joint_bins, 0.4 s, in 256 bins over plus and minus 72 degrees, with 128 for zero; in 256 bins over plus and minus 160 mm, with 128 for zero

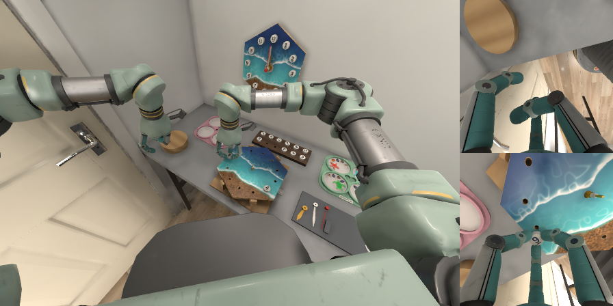R joints 92 22 -97 97 -120 100 62, 498 -69 88, 0 0 -100, -95 31 0, 17, tips 0 -16 146, 14 8 146, -15 8 146. L joints 105 31 -105 102 -121 105 -84, 520 177 151, 10 17 -98, -49 -85 -19, 46, tips 0 -29 102, 28 -16 147, -28 -16 147. Torso joints 378. Base. Camera 104 -11 559, 64 -10 -76, -15 -99 0

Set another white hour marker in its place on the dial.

128 129 128 128 128 128 128 5 128 128 128 128 128 128 128 128 128 128 128 128 128 128 128 128 82 128 128 128 128 128 128 128 128 128 128 128 128 128
